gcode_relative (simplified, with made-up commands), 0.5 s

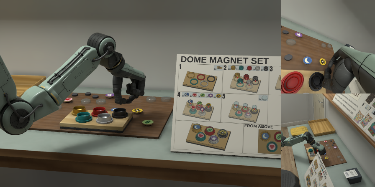R 557 -286 72, 1 0 -100, 89 -46 1, 8, tips 22 36 129, 24 74 131, 8 53 77, -13 51 69. Base. Camera -882 -771 622, 90 28 -32, 28 -96 -3

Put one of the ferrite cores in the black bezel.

G91 G1 X-19.7 Y21.3 Z-8.1 A0.0 B0.0 C0.0 S0.0
